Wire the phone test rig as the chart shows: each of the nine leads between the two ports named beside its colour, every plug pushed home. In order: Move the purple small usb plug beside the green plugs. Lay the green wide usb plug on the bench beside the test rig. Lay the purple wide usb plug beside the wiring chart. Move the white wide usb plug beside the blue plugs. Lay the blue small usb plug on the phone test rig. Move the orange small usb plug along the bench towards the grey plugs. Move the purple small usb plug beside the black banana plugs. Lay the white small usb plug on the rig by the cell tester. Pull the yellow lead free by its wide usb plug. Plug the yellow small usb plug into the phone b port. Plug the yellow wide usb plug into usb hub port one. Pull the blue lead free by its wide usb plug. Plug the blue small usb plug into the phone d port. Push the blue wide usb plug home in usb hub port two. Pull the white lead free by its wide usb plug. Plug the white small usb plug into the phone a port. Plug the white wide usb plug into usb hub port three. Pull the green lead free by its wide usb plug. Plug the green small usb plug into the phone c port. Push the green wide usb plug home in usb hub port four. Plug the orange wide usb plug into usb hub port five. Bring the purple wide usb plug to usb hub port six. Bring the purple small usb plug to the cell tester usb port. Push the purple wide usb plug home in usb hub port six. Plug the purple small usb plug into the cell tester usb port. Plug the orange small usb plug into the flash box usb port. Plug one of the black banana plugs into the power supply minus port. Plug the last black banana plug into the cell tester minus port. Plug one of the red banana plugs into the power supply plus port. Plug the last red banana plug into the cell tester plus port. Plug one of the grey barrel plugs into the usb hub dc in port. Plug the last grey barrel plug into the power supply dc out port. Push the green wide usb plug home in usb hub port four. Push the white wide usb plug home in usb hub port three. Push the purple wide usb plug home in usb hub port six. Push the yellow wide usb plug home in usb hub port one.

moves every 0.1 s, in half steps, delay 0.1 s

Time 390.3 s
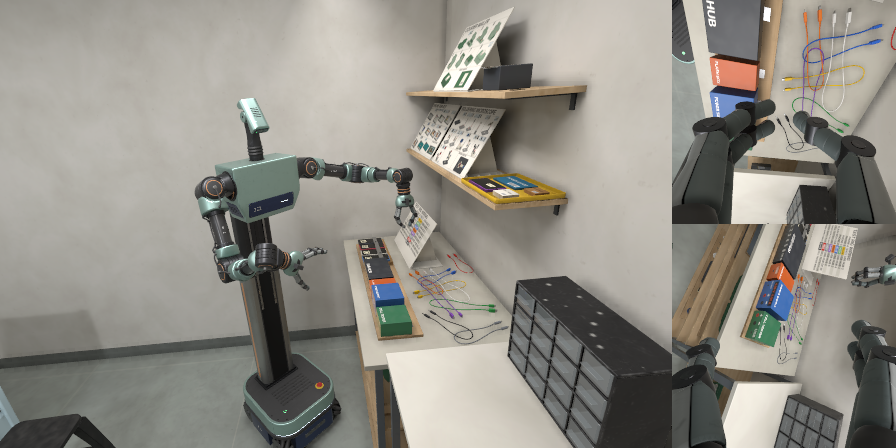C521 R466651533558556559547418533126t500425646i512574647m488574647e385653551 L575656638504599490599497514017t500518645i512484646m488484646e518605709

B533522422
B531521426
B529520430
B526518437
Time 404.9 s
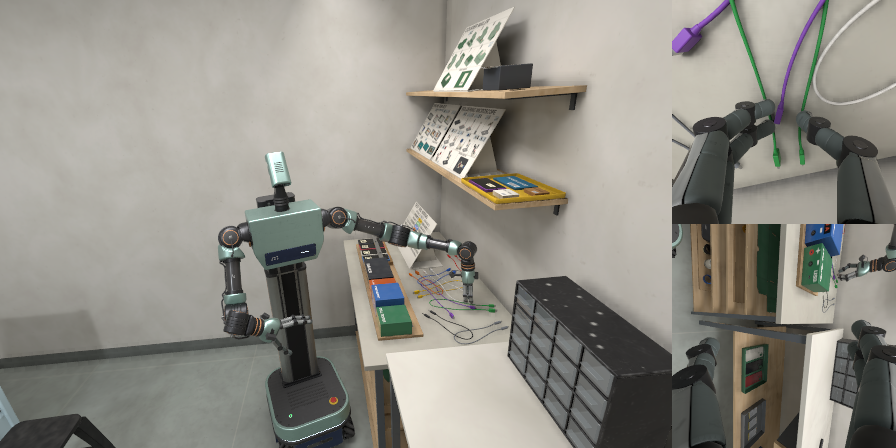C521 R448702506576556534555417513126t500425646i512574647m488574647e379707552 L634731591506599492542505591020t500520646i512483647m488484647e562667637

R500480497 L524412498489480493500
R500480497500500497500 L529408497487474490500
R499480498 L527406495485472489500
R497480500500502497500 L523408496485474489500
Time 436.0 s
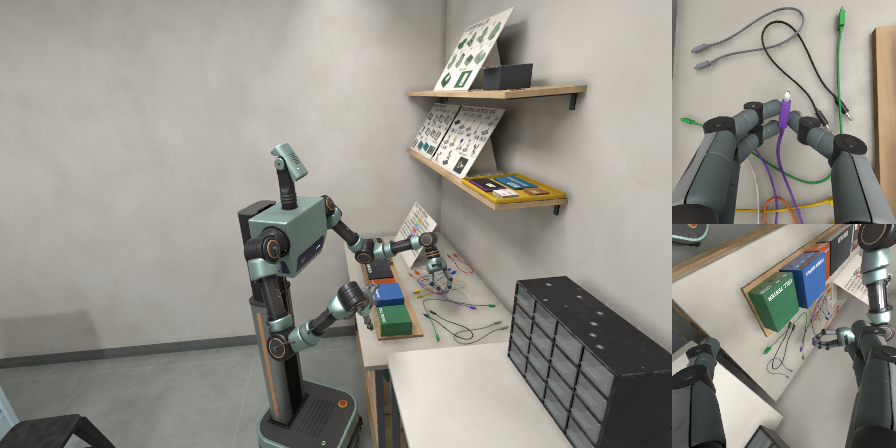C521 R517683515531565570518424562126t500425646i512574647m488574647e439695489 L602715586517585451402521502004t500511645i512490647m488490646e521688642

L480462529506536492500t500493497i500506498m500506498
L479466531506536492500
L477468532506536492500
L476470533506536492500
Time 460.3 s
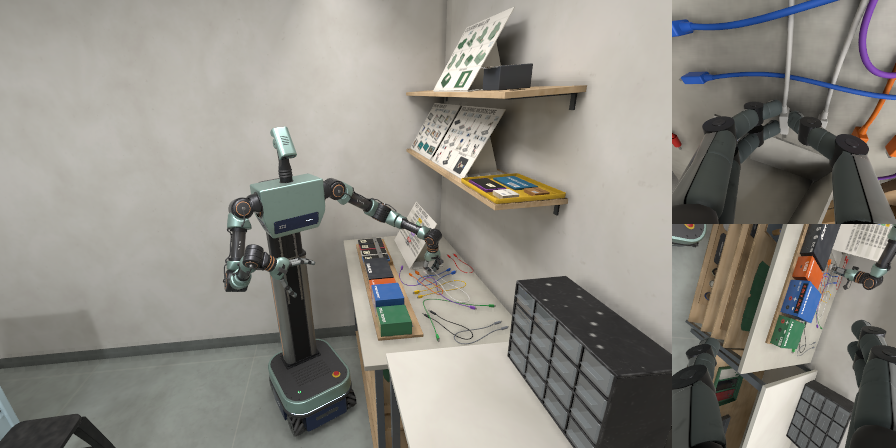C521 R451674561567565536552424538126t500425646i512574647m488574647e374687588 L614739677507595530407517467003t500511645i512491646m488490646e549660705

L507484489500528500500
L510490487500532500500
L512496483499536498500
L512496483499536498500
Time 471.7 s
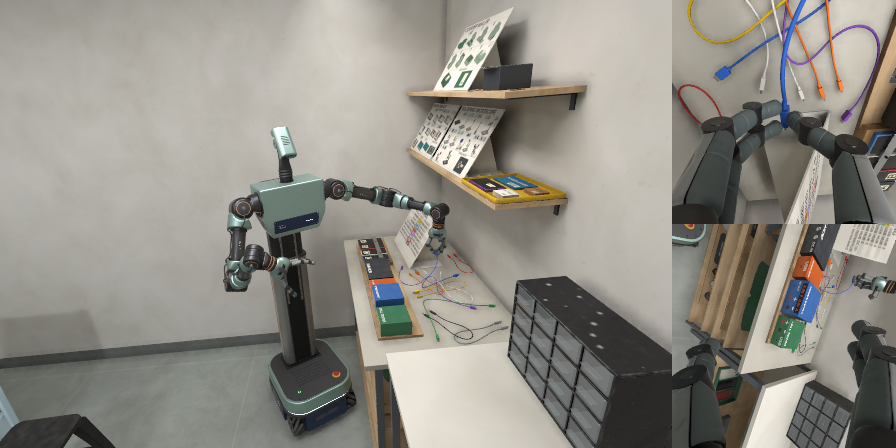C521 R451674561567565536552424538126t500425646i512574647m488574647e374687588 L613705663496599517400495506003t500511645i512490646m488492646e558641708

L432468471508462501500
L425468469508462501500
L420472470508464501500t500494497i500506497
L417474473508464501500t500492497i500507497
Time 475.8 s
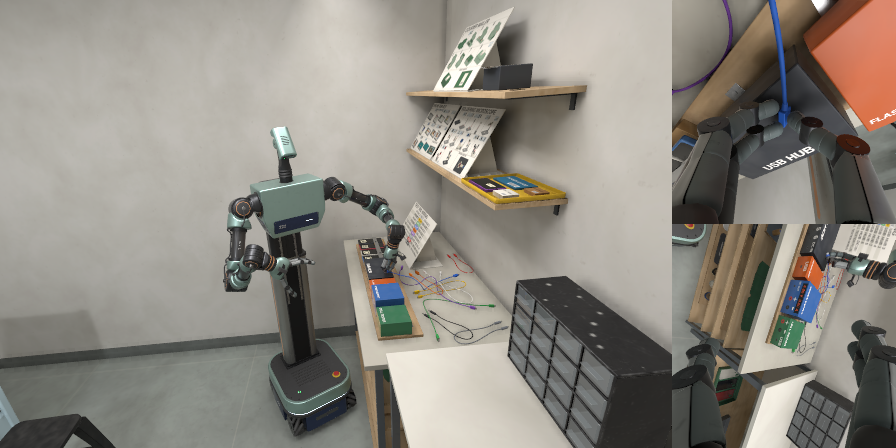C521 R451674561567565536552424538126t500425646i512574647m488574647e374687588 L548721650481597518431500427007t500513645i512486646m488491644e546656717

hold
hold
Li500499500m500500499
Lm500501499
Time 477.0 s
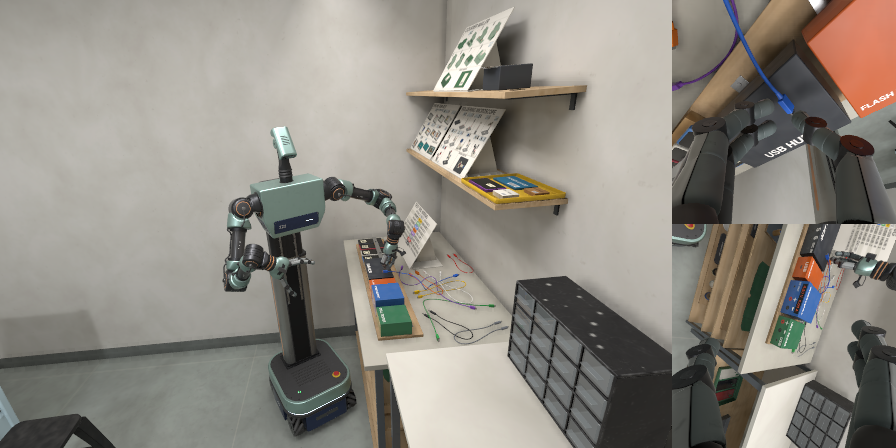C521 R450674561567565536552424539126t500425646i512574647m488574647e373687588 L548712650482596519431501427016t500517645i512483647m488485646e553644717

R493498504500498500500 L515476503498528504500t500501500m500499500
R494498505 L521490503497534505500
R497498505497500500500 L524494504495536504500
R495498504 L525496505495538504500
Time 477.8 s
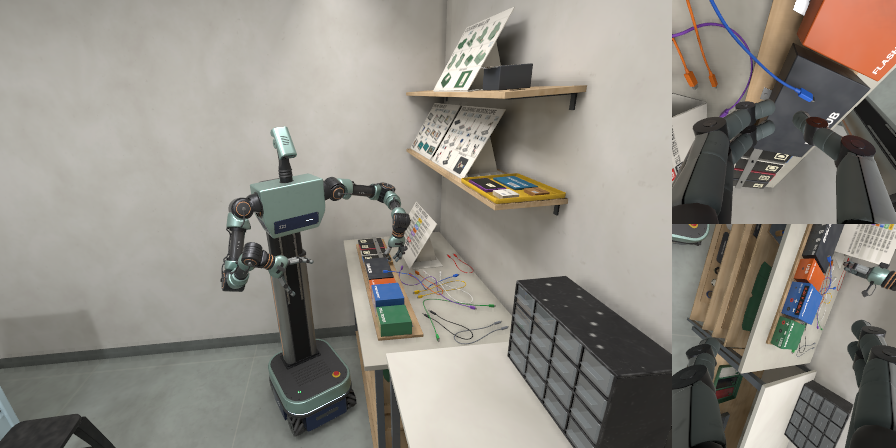C521 R449674563567566535552425541126t500425646i512574647m488574647e371687588 L557705650486596522407494465017t500517645i512483647m488484646e557636715

R495498504498500501500 L523494502497540505500
R494498505497500500500 L523494502495538504500
R494498505 L523494502495538504500
R493498504 L524494504497538505500
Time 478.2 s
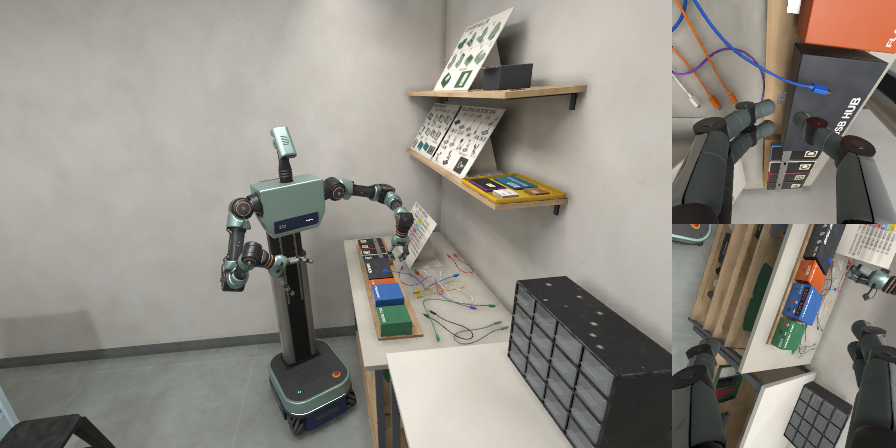C521 R448674563566566535552426542126t500425646i512574647m488574647e370686588 L563705650488597523401490492017t500517645i512483647m488484646e557637714

R493498504498498501500 L523494502497538505500
R495498504 L523492502497538505500
R497498505 L524492501497538505500
R494498505499500498500 L524494501495538504500
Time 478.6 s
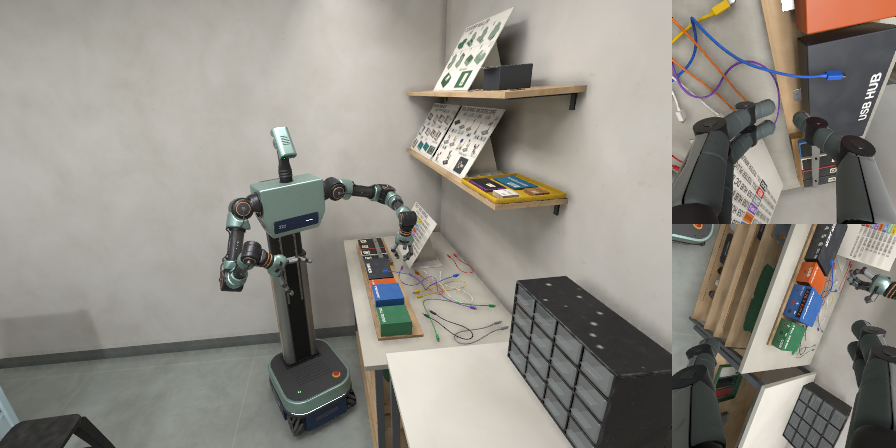C521 R448674564566567535552426543126t500425646i512574647m488574647e369686588 L568704650491597524403486520017t500517645i512483647m488484646e557638714

R494498505 L523494502495538504500
R494498505 L521492503498536504500
R494498505498500501500 L523492502498536504500
R495498504 L523492502497538505500
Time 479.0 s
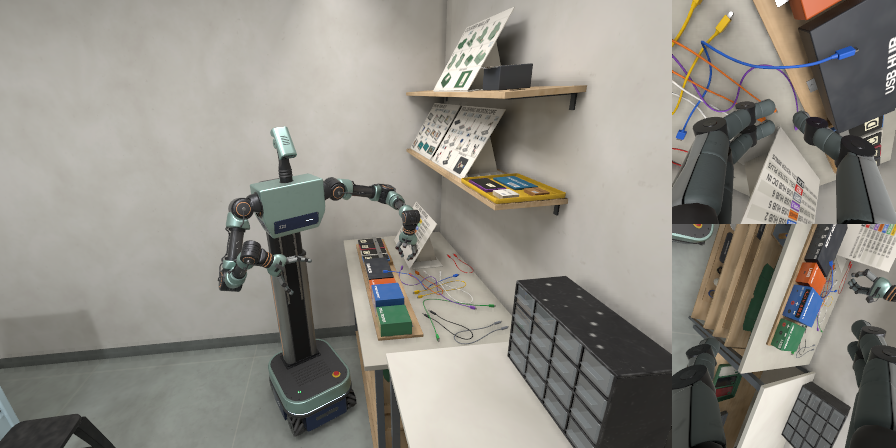C521 R447673565566567534552426543126t500425646i512574647m488574647e367686589 L574703650494597523413483546017t500517645i512483647m488484646e557638713

R495498504497498500500 L523492502497538505500
R494498505 L523492502498538504500
R494498505 L523492502498538504500
R494498505 L521490501497538505500
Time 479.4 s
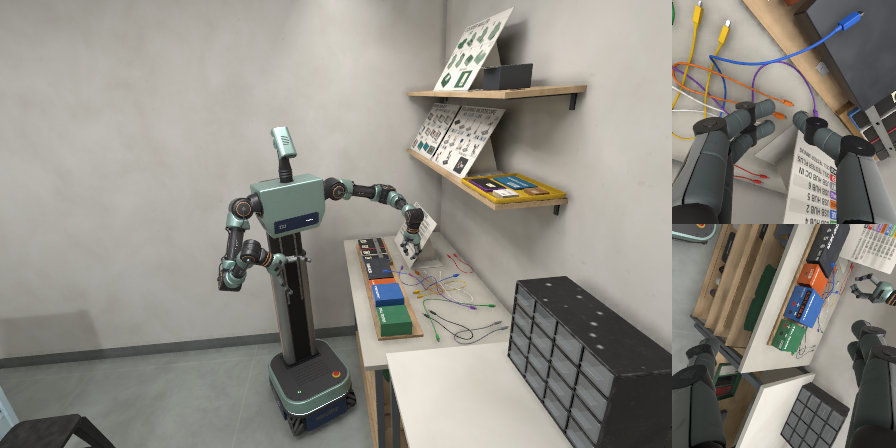C521 R446673565566567534552427545126t500425646i512574647m488574647e367686589 L579701650497597523430481569017t500517645i512483647m488484646e557638712

R494498505 L523490502498538504500
R494498505 L523492502498538504500
R495498504498498501500 L518492500498532504500
L508494501498518501500
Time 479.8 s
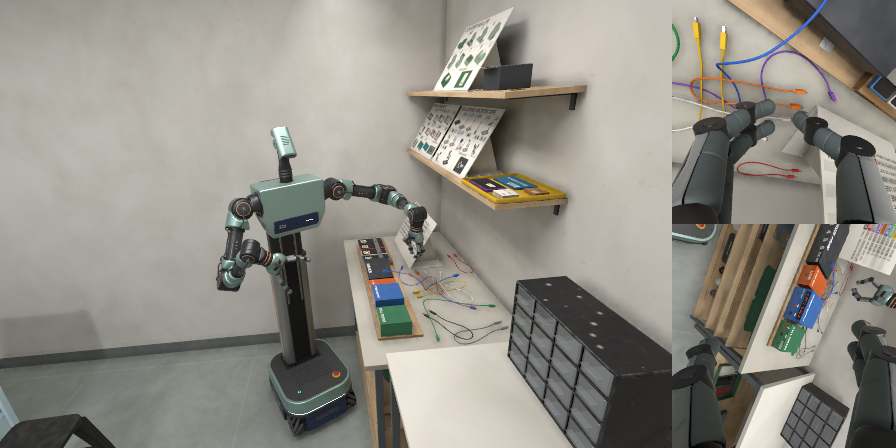C521 R446673566566567534552427545126t500425646i512574647m488574647e365686589 L585700650499598522452480585017t500517645i512483647m488484646e558638712

hold
L497498503
L497498503500500500500
hold
hold
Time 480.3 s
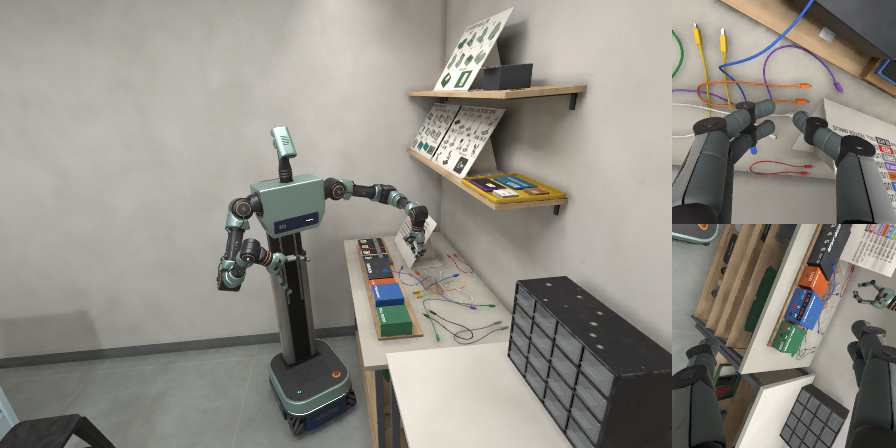C521 R446673566565568534552428546126t500425646i512574647m488574647e366686589 L586700650500598522459480589017t500517645i512483647m488484646e558638712

R497500503 L507494502498516501500
R495498504499500498500 L517492502498530504500
R494498505 L523490502499538506500
R494498505 L523490502498538504500
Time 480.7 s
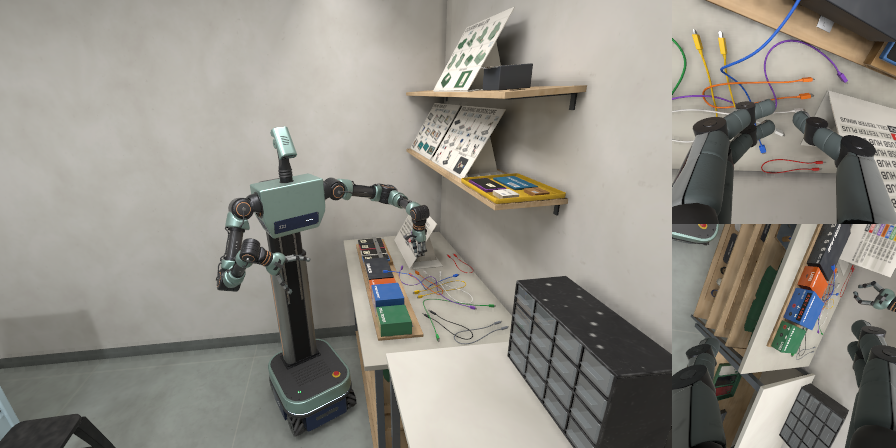C521 R445673567565568534552428546126t500425646i512574647m488574647e365686589 L589699650501598521473480594017t500517645i512483647m488484646e558637712

R494498505498500501500 L523490502498538504500
R494498505 L521490503500538503500
R494498505 L521490501498538504500
R494498505499498498500 L521490501498538504500
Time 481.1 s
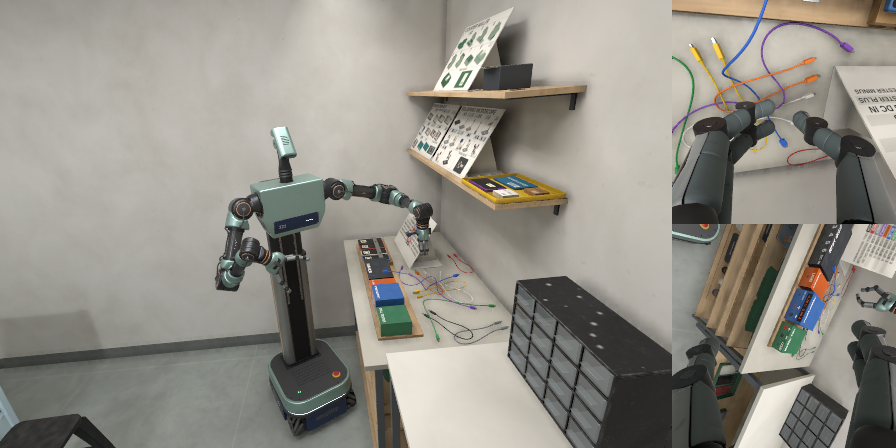C521 R445673567565569533552428546126t500425646i512574647m488574647e364686589 L594697650504598519501480598017t500517645i512483647m488484646e558638711

L520490502498538504500
R495498504 L520490502500540503500
R494498505498500501500 L520490502500538503500
R494498505 L520492502500538503500
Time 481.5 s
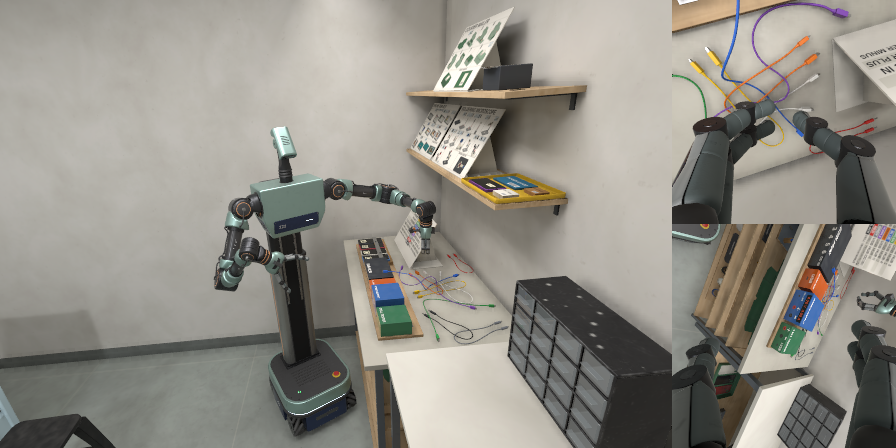C521 R444673568565568533551428547126t500425646i512574647m488574647e363685589 L599696650505598517529482594017t500517645i512483647m488484646e559637710

R494498505 L520490502500538503500
R494500505500498500500 L518490503501538504500
R494500505 L517492502501538504500
R495498504499498498500 L517492502500538503500
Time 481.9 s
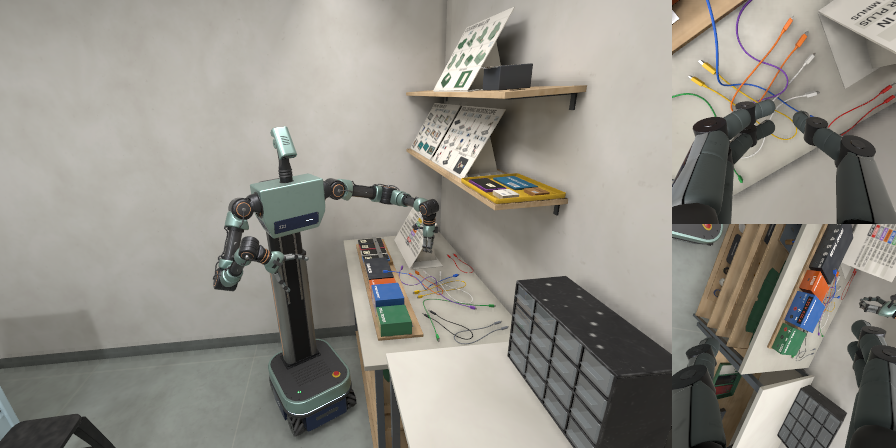C521 R443673569564569533551429548126t500425646i512574647m488574647e362685589 L604694650507598516554483582017t500517645i512483647m488484646e559638709

R495498504 L517492502500538503500
R494498505 L517490502500538503500
R494498505498500501500 L517492502498538504500
R494498505 L517492502500540503500
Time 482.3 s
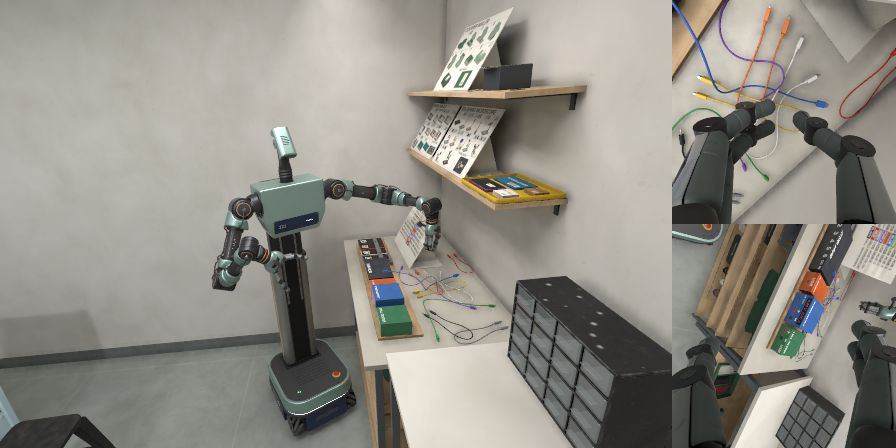C521 R443673570564569533551429549126t500425646i512574647m488574647e361685590 L608693650508599513575485564017t500517645i512483647m488484646e559638708

L515492503500538503500
R495498504499498498500 L514492501500538503500
R494498505 L514492501500538503500
R494498505498498501500 L514494501500540503500
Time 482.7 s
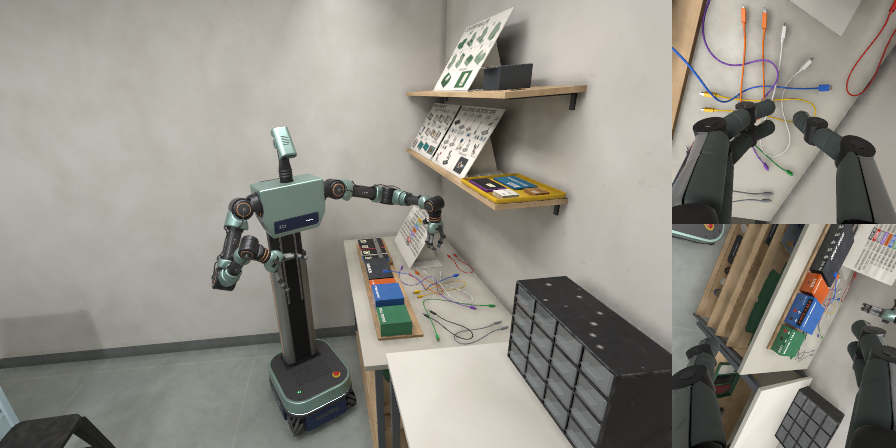C521 R442673570564570533550430550126t500425646i512574647m488574647e360685590 L612692650509599511591487541017t500517645i512483647m488484646e559638708

R494498505 L513494500500538503500
R497498505 L513494500500538503500
R494498505 L511494501500538503500
R494498505499500498500 L511494501498538501500
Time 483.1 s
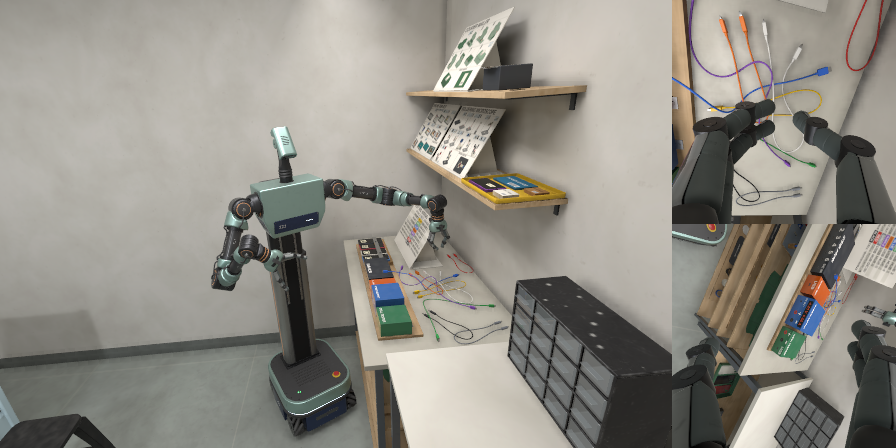C521 R442673571563570533551430551126t500425646i512574647m488574647e360685590 L615692649509599508599490514017t500517645i512483647m488484646e559639706

R494498505 L510494499497538503500
R494498505497498500500 L510496499498538504500
R494498505 L510498499500538503500
L507498499498536501500
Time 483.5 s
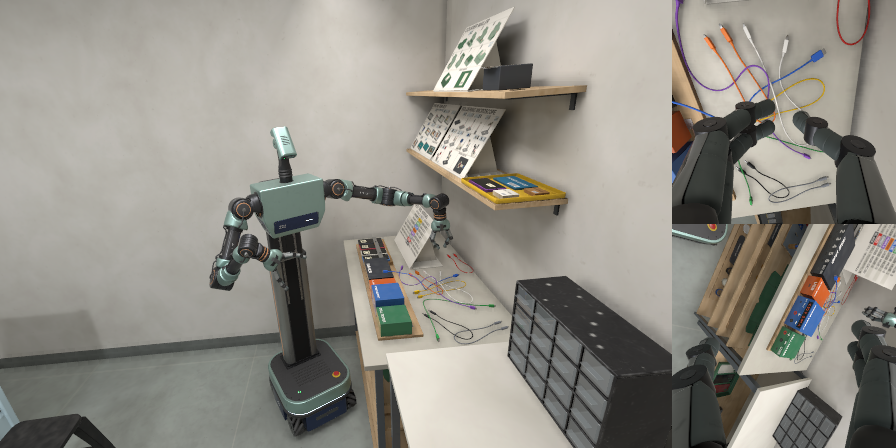C521 R441672572563570532550431552126t500425646i512574647m488574647e358684590 L618691649508600504599493486017t500517645i512483647m488484646e560640705

R497500503 L503498500498522501500
L498496501500508500500
hold
R496498501
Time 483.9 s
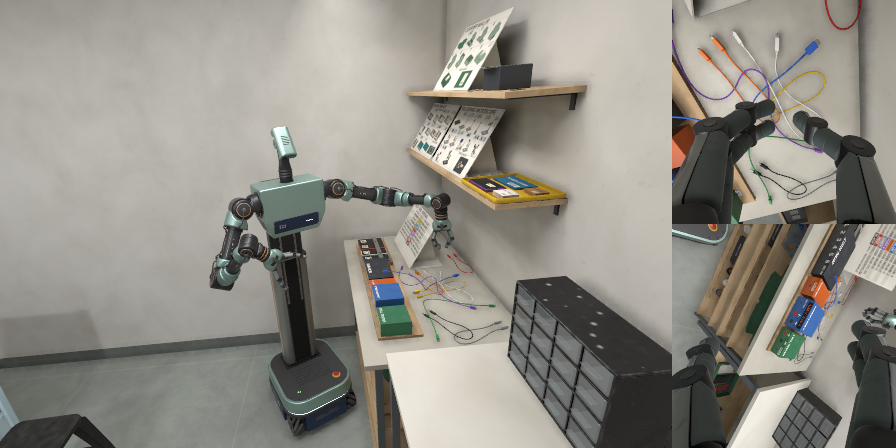C521 R441673572563571532550431552126t500425646i512574647m488574647e358684590 L619691649508600503596493473017t500517645i512483647m488484646e560640705

hold
hold
B503497504
B508492510
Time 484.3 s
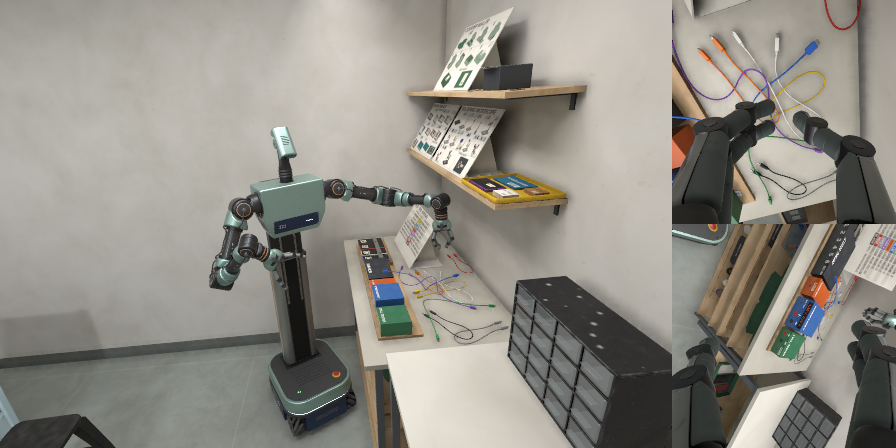C521 R441672572563571532550431552126t500425646i512574647m488574647e358684590 L619691649508600503596493473017t500517645i512483647m488484646e560640705

B515485517
B521479524
B527474531
B533470537
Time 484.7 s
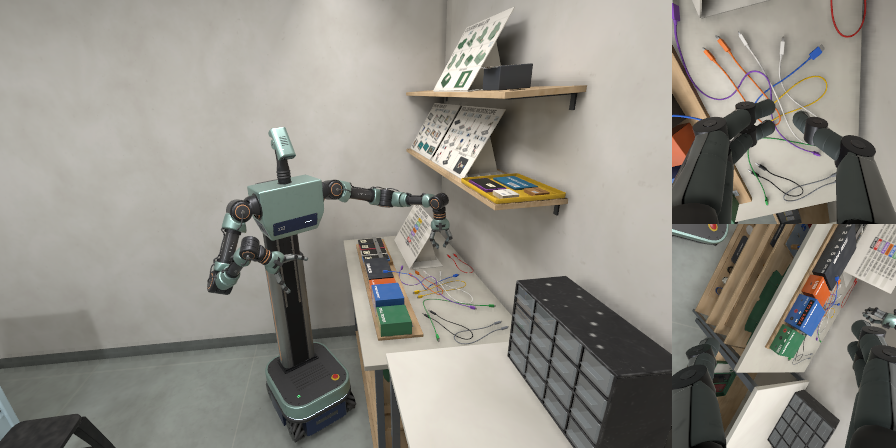C521 R444672564561571536547431555126t500425646i512574647m488574647e359684579 L617691651508600503597493478017t500517645i512483647m488484646e556641703

B538465542
L500500503 B543460549
B546458552
B549456555
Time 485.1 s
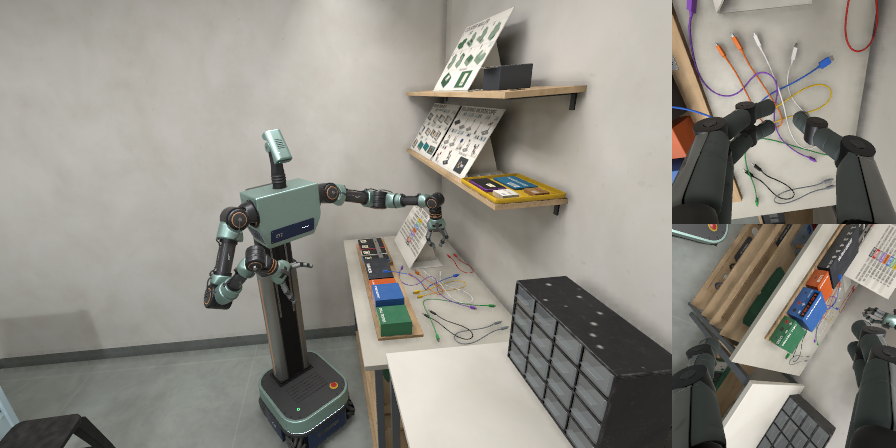C521 R452672546556571544540431561126t500425646i512574647m488574647e365684551 L613691654507600504599493491017t500517645i512483647m488484646e545641698

B551454558
B553452560
B555451562
B554452560
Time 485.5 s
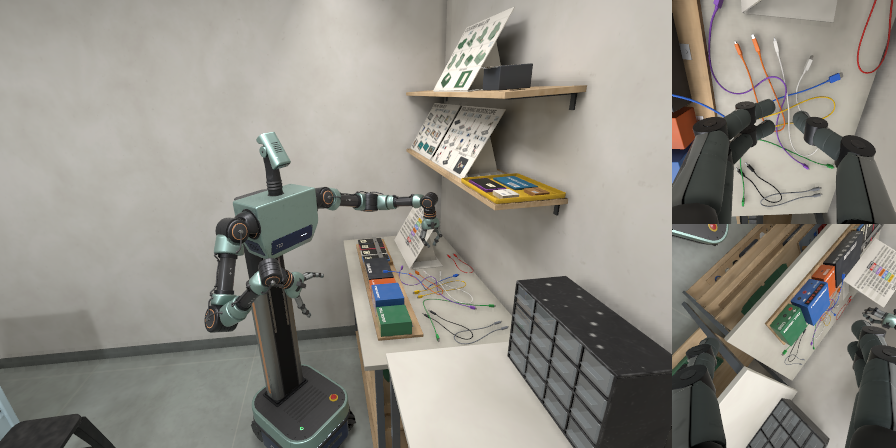C521 R466672523547571553529431567126t500425646i512574647m488574647e380684515 L606691657507600505599493508017t500517645i512483647m488484646e532641689

B553453559
B552453558
B549455556
B546458552
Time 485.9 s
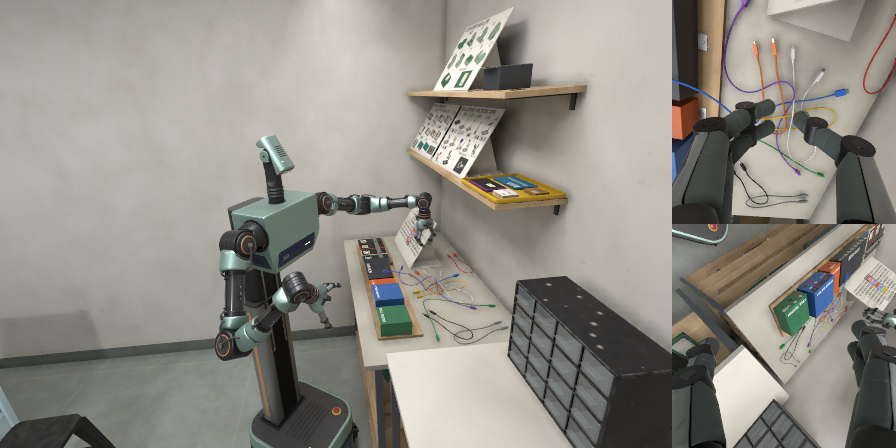C521 R485673502538570560517431570126t500425646i512574647m488574647e401684480 L599691659506600507596493525017t500517645i512483647m488484646e521640678

B541462547
B537466542
B531471536
B527475531
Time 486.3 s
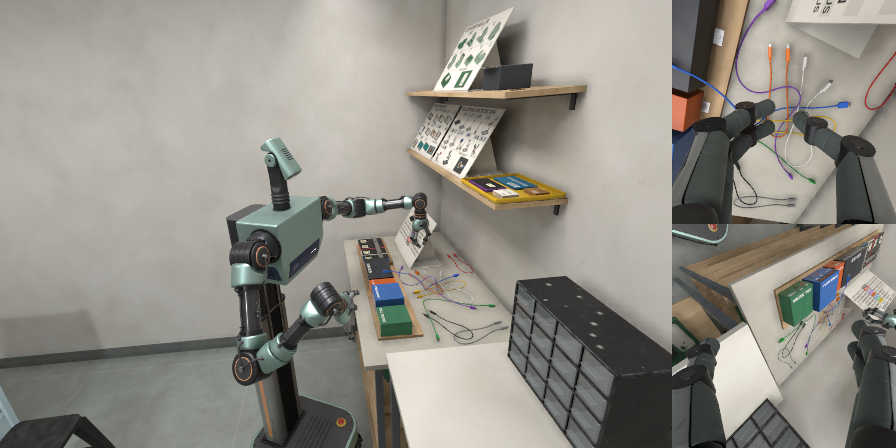C521 R501673489529570565507431572126t500425646i512574647m488574647e422684454 L594691659505600507592493538017t500517645i512483647m488484646e513640668

B520481524
B514486517
B507492509
hold
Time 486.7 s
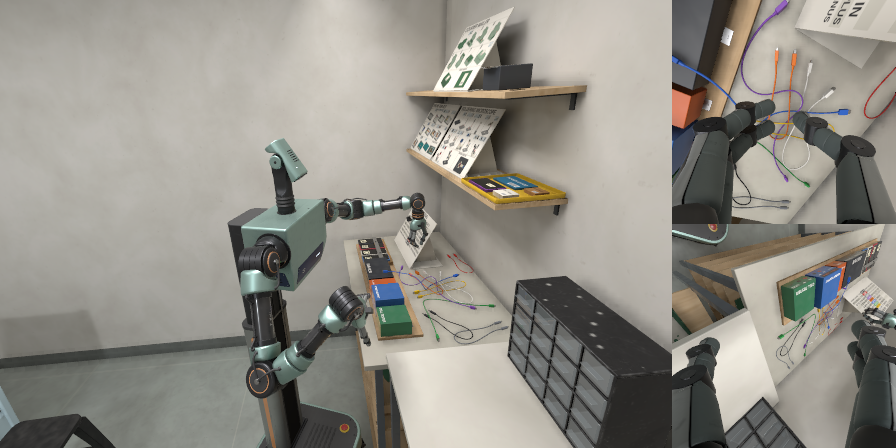C521 R510673484525570566503431572126t500425646i512574647m488574647e435684442 L591691659504600508590493544017t500517645i512483647m488484646e509640662

hold
hold
hold
hold
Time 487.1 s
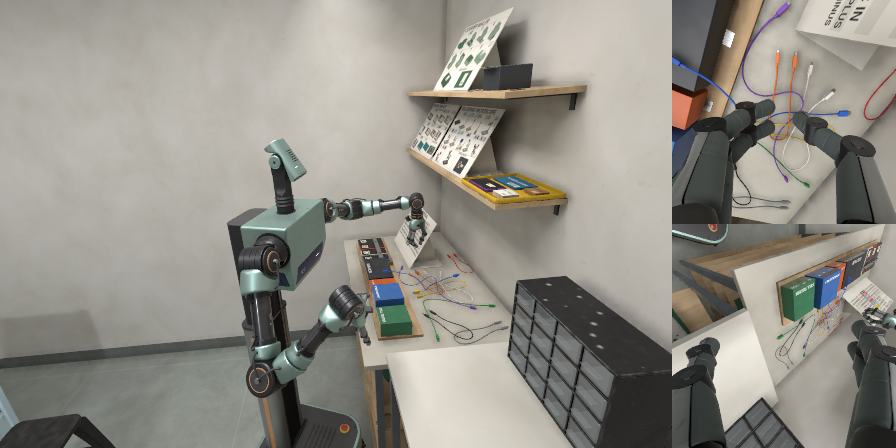C521 R509672484525571566502431573126t500425646i512574647m488574647e436684441 L590691660504600507589493544017t500517645i512483647m488484646e509640662

hold
hold
hold
hold
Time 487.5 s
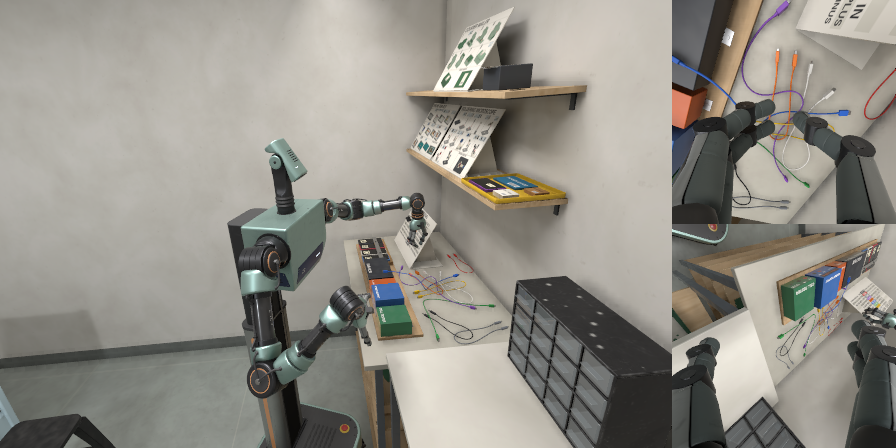C521 R510672484525571566502431572126t500425646i512574647m488574647e436684441 L591691660504600508589493544017t500517645i512483647m488484646e509640662

hold
hold
R497506497e501508502 L497506497e502510499
R497522500e501524502 L496520498e502526499
R497538500e501540502 L497536500e502542499
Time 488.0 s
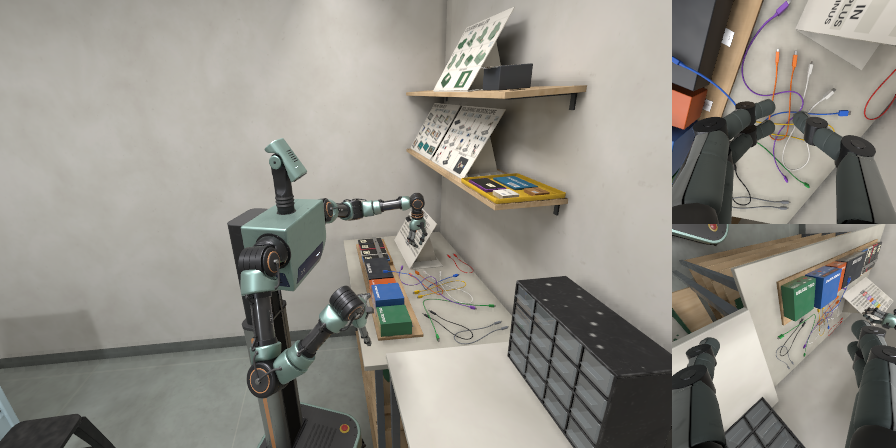C521 R510673484525571566502431572126t500425646i512574647m488574647e436684441 L591692660504600508589493544017t500517645i512483647m488484646e509641662

R497548500e498548504 L497548500e500550497
R499552498e495546504 L497552500e500550497
R497548497e498546504 L496546498e500548497
R496542498e501544502 L497538500e502544499
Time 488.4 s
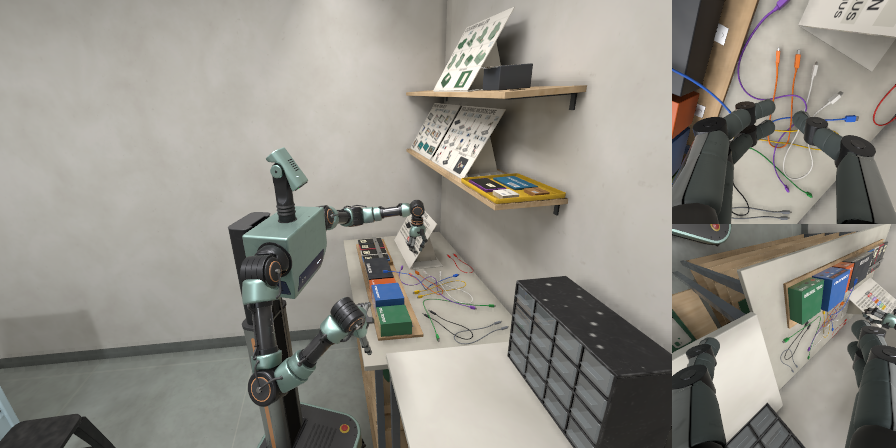C521 R510683484525571566502431572126t500425646i512574647m488574647e435694442 L591702660504600507589493544017t500517645i512483647m488484646e509650661

R496540498e503542500 L497538500e502544499
R497534500e506542498 L497534500e502542499
R497520500e511532494 L496518498e501530502
Re507514496
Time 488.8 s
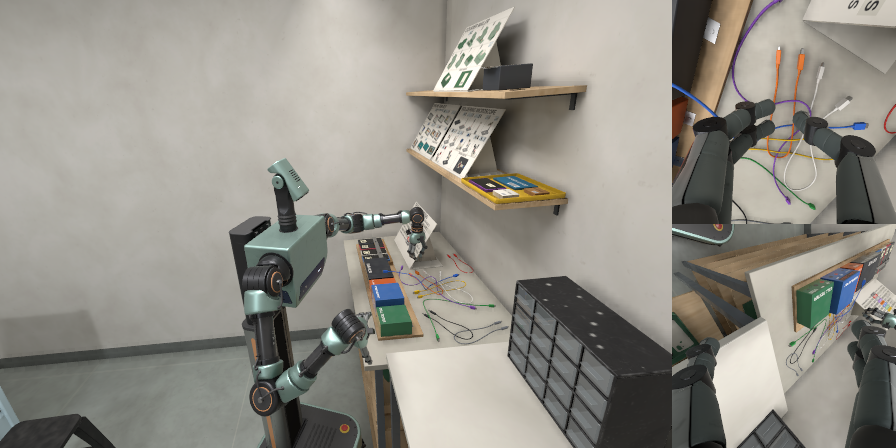C521 R509692484525570566502431572126t500425646i512574647m488574647e435702442 L591711660504600507589493544017t500517645i512483647m488484646e509659661

hold
R496498498
hold
hold
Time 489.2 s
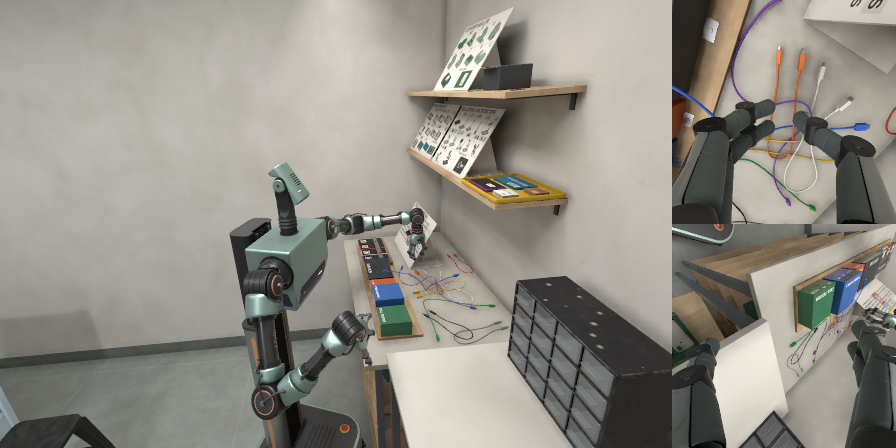C521 R509692484525571566502431572126t500425646i512574647m488574647e436704441 L590711660504600508589493544017t500517645i512483647m488484646e509660662

L491514510497502503500
L478536526492506509500
L468552540487508513500
L465554542486508512500
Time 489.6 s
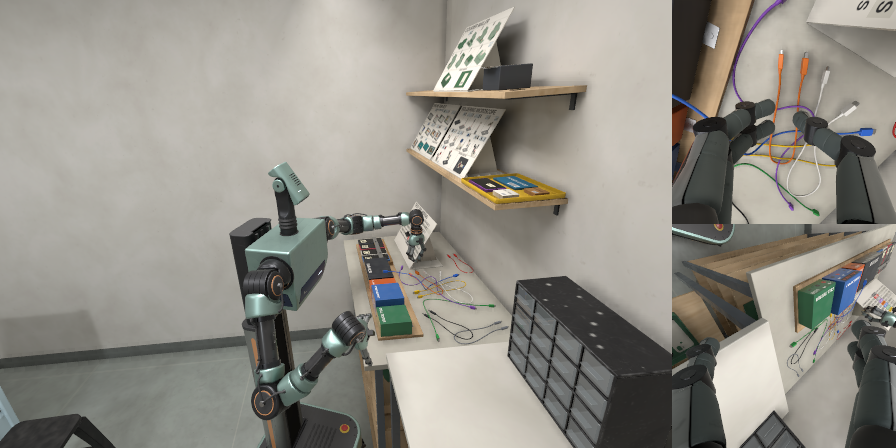C521 R509692484525571566502431572126t500425646i512574647m488574647e436704441 L589715662501600505590497543017t500517645i512483647m488484646e508660662

L473540530491506508500
L486516514
hold
L496496498
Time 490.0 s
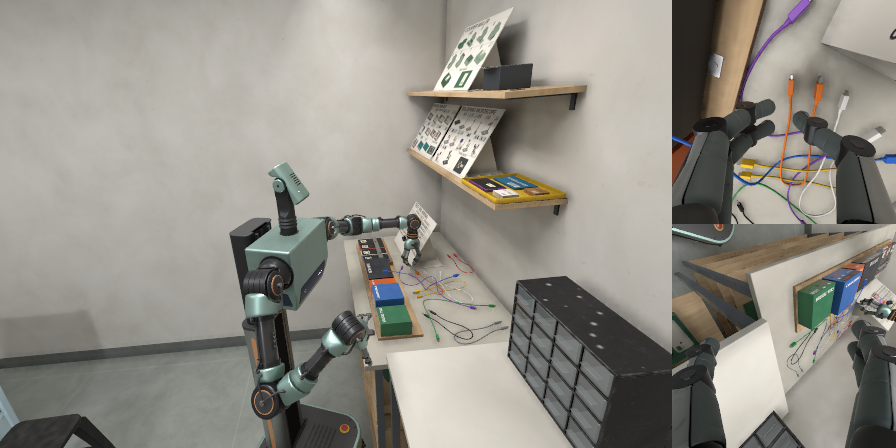C521 R509692484525571566502431572126t500425646i512574647m488574647e436704441 L584723669495600498592505539017t500517645i512483647m488484646e507661662

hold
hold
L500514500
L501538504500498500500
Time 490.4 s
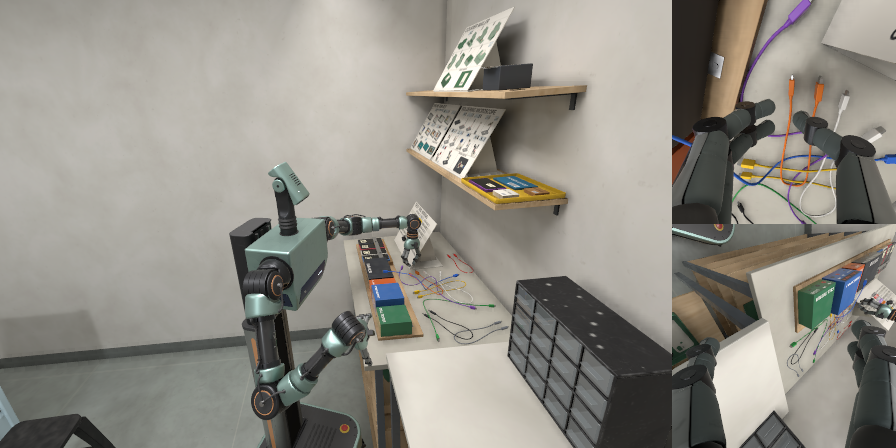C521 R509692484525571566502431572126t500425646i512574647m488574647e436704441 L583723669495600498592505539017t500517645i512483647m488484646e507661662

L502558506
L504564507
L501552504
L498532501
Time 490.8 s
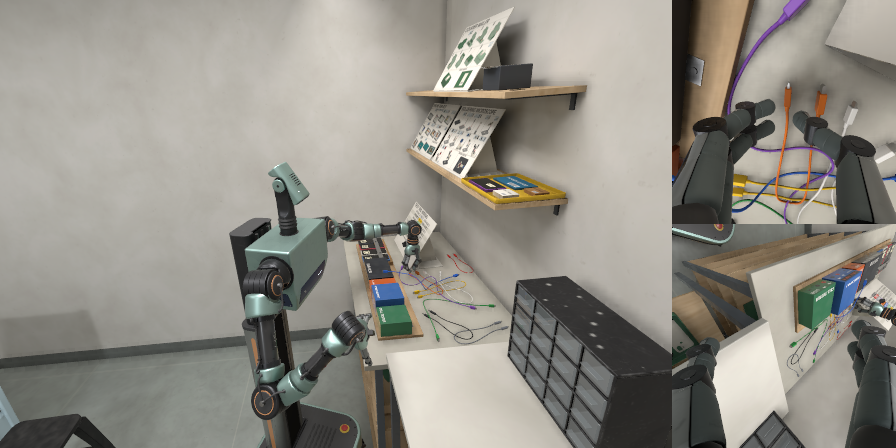C521 R509692484525571566502431572126t500425646i512574647m488574647e436704441 L584734670495600498592506539017t500517645i512483647m488484646e509669657

L497520500
L499516498
L499512498
hold
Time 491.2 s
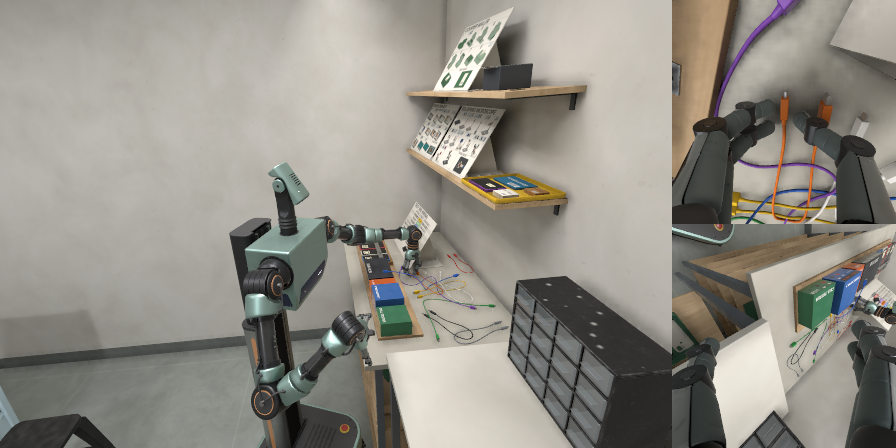C521 R509692484525571566502431572126t500425646i512574647m488574647e436704441 L585740670495600498592506539017t500517645i512483647m488484646e510672655

hold
L496502501500498500500
L496504501t500496500i500505500m500504500
L495506504
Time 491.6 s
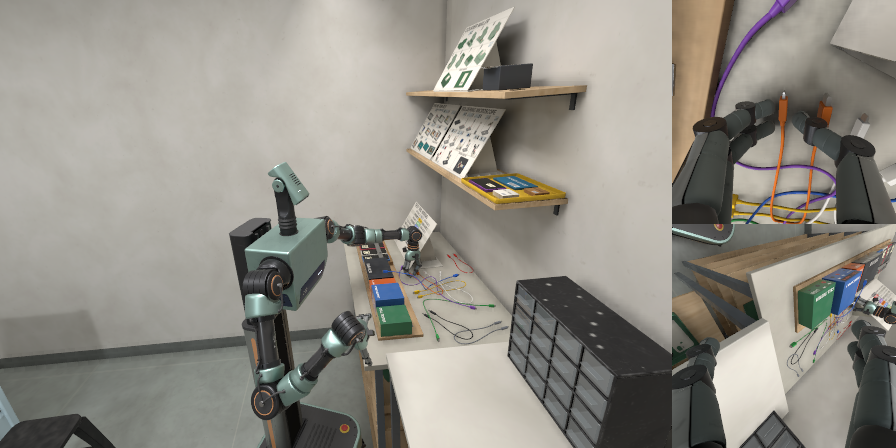C521 R509692484525571566502431572126t500425646i512574647m488574647e436704441 L585741670495600498591505540016t500516645i512484647m488484646e510673655

Li500505500m500504500
Lt500497501i500505500m500504500
Lt500497501i500505500m500504500
Lt500496501i500505500m500504500
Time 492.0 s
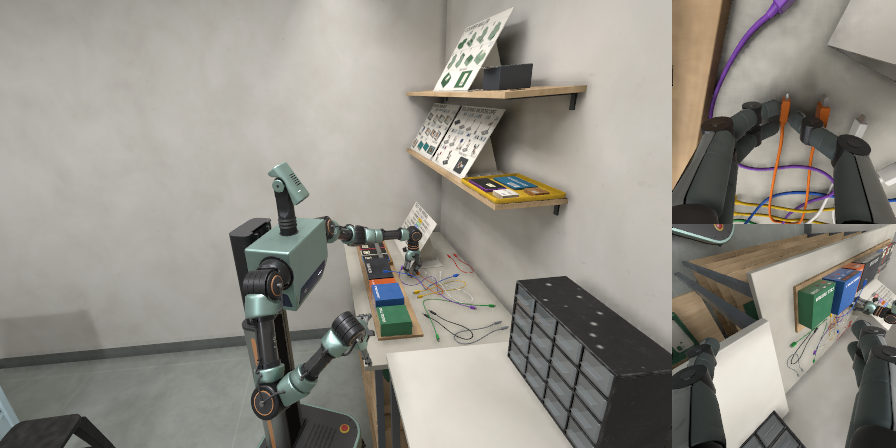C521 R509692484525570566502431572126t500425646i512574647m488574647e436704441 L585741671496600498592504540007t500513645i512490647m488489646e511673655

Lt500498500i500506500m500505500
Lt500500499i500500499m500505500
Lt500497499i500503499m500502500
Lt500492497i500506497m500504498
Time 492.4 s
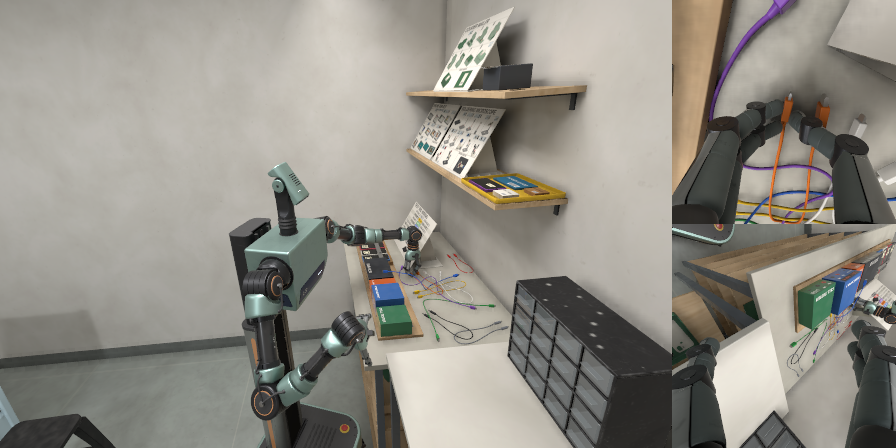C521 R509692484525570566502431572126t500425646i512574647m488574647e436704441 L585741671496600498592504540004t500513646i512492647m488492647e510673655

L493506501t500488496i500509497m500506497
Lt500487495i500510496m500508496
hold
hold
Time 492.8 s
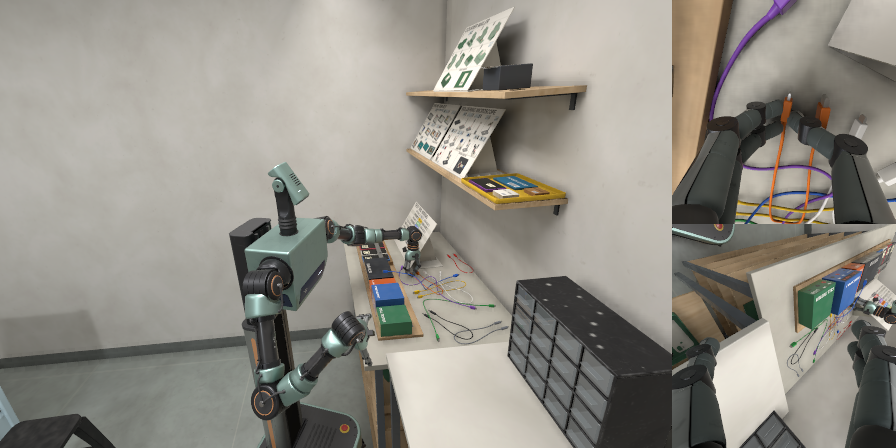C521 R509692484525571566502431572126t500425646i512574647m488574647e436704441 L585741671496600498591504540002t500511645i512492647m488492646e510673655

L493490501
L493476501m500507497
L493466498495490504500
L494468492492476506500
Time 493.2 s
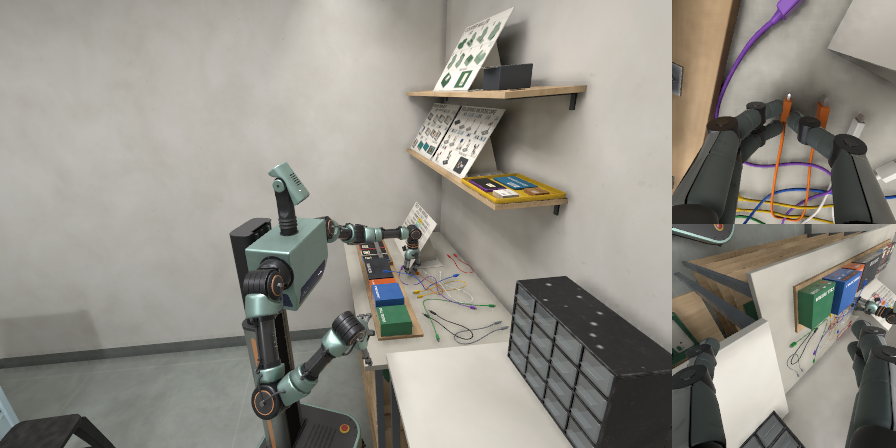C521 R510692484525571566502431572126t500425646i512574647m488574647e436704441 L584738671495600498591506541002t500511645i512492647m488492646e510671656

L494476489494468505500
L494484489497464505500
L492488491497460505500
L491492489497460505500
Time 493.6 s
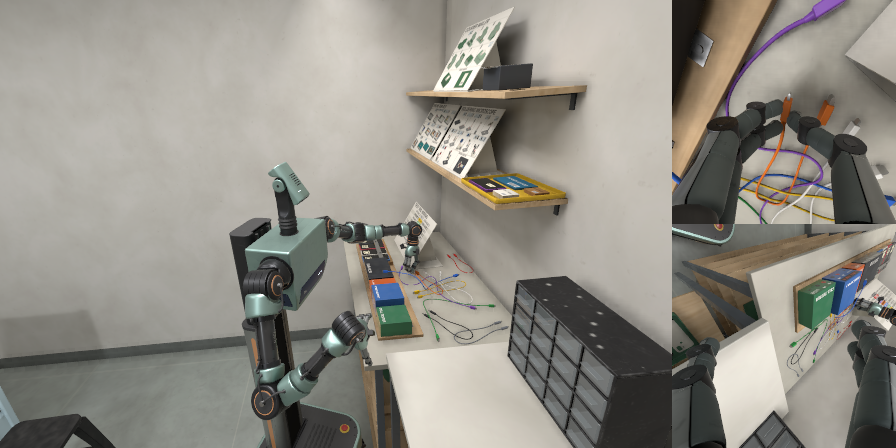C521 R509692484525571566502431572126t500425646i512574647m488574647e436704441 L584734669492599492579511561002t500511645i512492647m488492646e511669656

L492492491499462506500
L494492489499462506500
L495490488498462507500
L495490488498462507500
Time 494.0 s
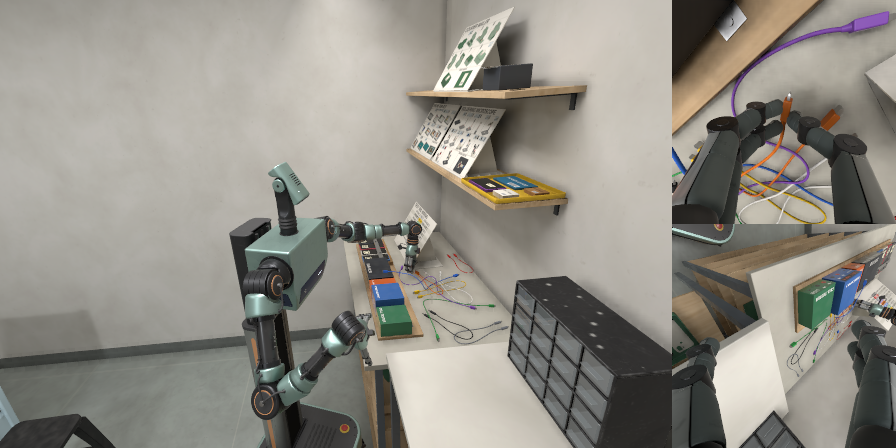C521 R509692484525571566502431572126t500425646i512574647m488574647e436704441 L583733667491599489558515580002t500511645i512492647m488492646e510669657

L497490487498462507500
L498488486498462510500
L498488486496464511500
L499488483496464511500
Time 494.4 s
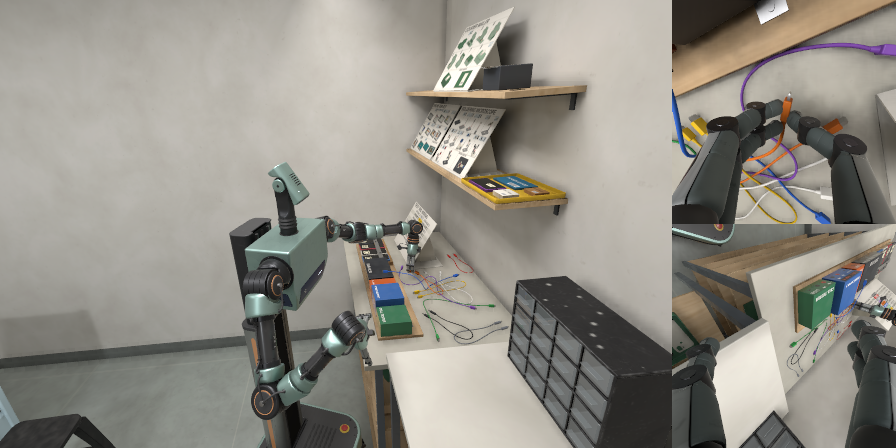C521 R509692484525571566502431572126t500425646i512574647m488574647e436704441 L583731664488598484532519593002t500511645i512492647m488492646e512669656

L500486484497464513500
L500486484499464514500
L499486483499464514500
L497486481499466514500
